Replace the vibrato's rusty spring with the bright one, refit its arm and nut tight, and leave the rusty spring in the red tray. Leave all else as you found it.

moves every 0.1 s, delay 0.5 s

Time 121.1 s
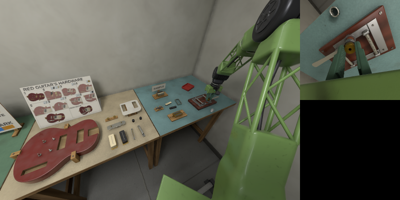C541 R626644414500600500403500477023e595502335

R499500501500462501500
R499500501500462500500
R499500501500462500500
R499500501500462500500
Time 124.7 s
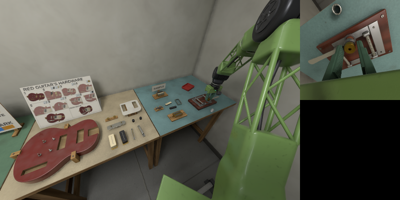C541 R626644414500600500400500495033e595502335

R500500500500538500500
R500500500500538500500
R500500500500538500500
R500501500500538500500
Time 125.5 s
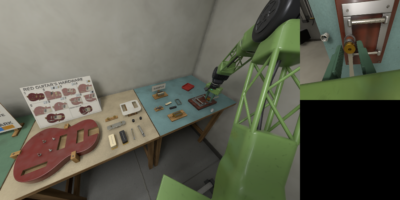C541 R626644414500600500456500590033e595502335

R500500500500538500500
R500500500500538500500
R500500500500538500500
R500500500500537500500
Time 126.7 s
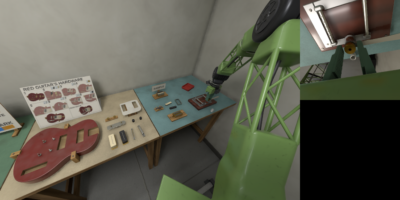C541 R626644414500600500594501534033e595502335

hold
hold
R500500500500497500500
R500500500500483500500
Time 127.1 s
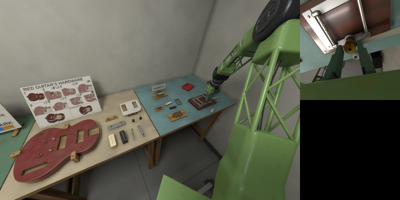C541 R626644414500600500595501531031e595502335

R500500500500469500500
R500500500500463500500
R500500500501462500500
R500500500501462500500
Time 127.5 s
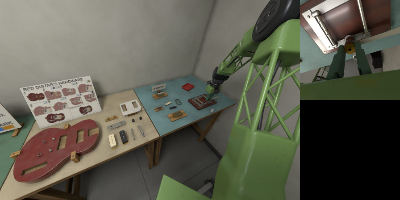C541 R626644414500600500595501532024e595502335

R500500500500462500500
R500500500500462500500
R500500500500462500500
R500500500500462500500
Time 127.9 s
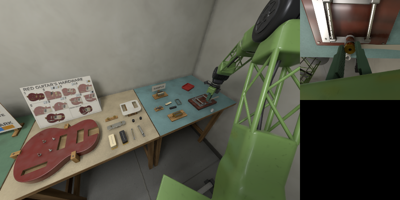C541 R626644414500600500566500575024e595502335

R500500500500462500500
R500500500500462500500
R500500500501462500500
R500500500501462500500
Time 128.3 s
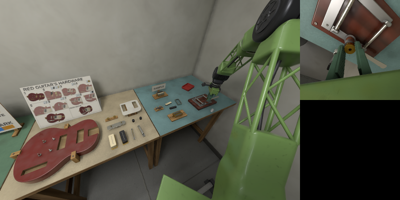C541 R626644414500600500515500599024e595502335

R500500500500462500500
R500500500500462500500
R500500500500462500500
R500500500500462500500
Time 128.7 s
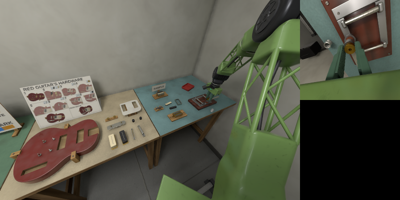C541 R626644414500600500458500591024e595502335

R500500500500462500500
R500500500500462500500
R500500500500462500500
R500500500500462500500
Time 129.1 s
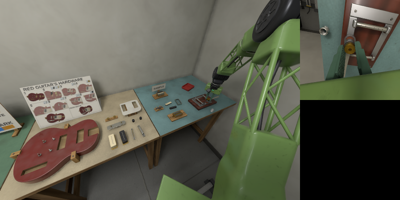C541 R626644414500600500415500553024e595502335

R500500500500462500500
R500500500500462500500
R500500500500462500500
R500500500500462500500
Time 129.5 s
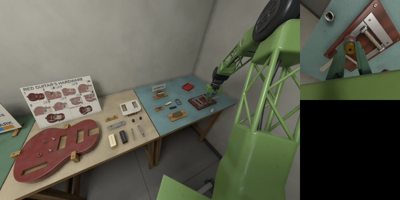C541 R626644414500600500400500498024e595502335

R500500500500462500500
R500500500500462500500
R500500500500462500500
R500500500500462500500
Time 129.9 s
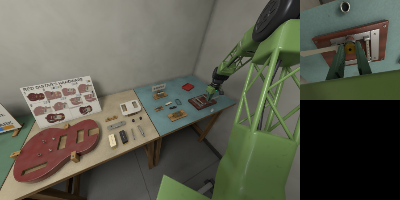C541 R626644414500600500417500444024e595502335

R500500500500462500500
R500500500500462500500
R500500500500462500500
R500500500500462500500
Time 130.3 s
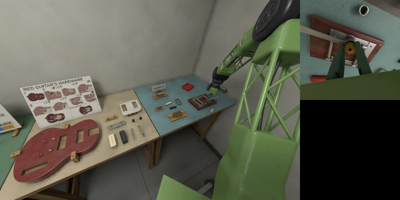C541 R626644414500600500461500408024e595502335

R500500500500464500500
R500500500500478500500
hold
R500500500500499500500
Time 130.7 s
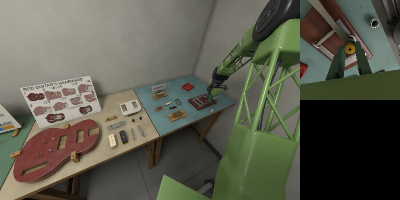C541 R626644414500600500518500402024e595502335

hold
R500500500500500500510
R500500500500500500508
hold
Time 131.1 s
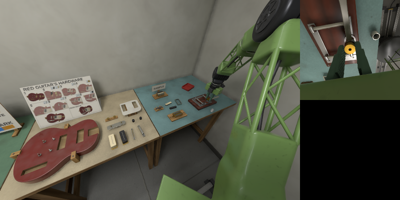C541 R626644414500600500550500413024e595502335

hold
R500500500500503500500
R500500500500516500500
R500500500500530500500
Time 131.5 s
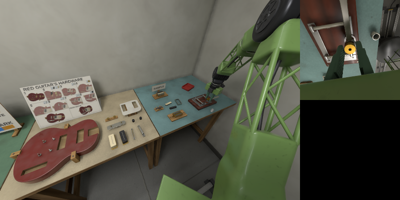C541 R626644414500600500550500414033e595502335

R500500500500537500500
R499500500500538500500
R499500500500538500500
R500500500500538500500
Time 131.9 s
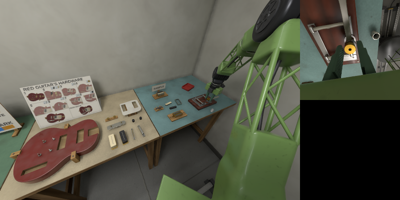C541 R626644414500600500541500409032e595502335

R501500500500538500500
R500500500500538500500
R500500500500538500500
R500500500500538500500
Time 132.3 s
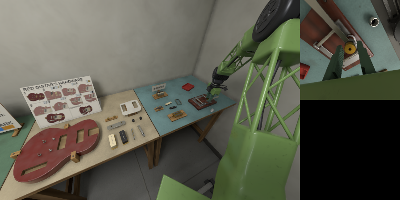C541 R625644414500600500485500401032e595502335

R500500500500538500500
R500500500500538500500
R500500500500538500500
R500500500500538500500
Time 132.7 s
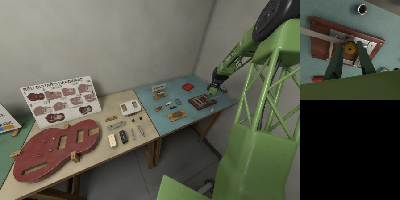C541 R626644414500600500434500425032e595502335

R500500500500538500500
R500500500500538500500
R500500500500538500500
R500500500500538500500
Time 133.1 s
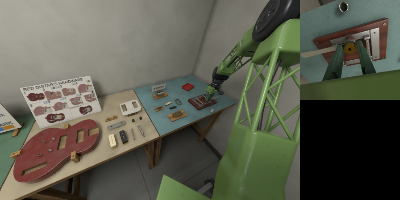C541 R626644414500600500403500474032e595502335

R500500500500538500500
R500500500500538500500
R500500500500538500500
R500500500500538500500
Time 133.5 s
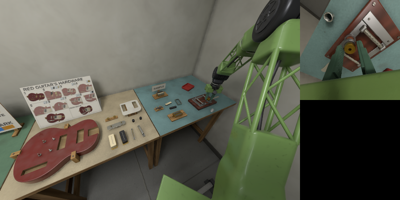C541 R626644414500600500405500531032e595502335

R500500500500538500500
R500500500501538500500
R500500500500538500500
R500500500500538500500
